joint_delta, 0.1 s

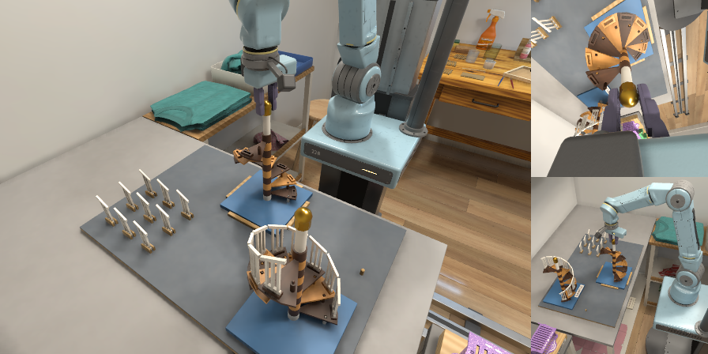R joints 14 13 9 106 -22 72 80, 484 -45 286, -1 1 -100, -97 24 1, 22. Torso joints 503. Base. Camera 939 286 566, -63 -45 -64, -57 82 -1

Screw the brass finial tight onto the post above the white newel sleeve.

R470496456504515499740478
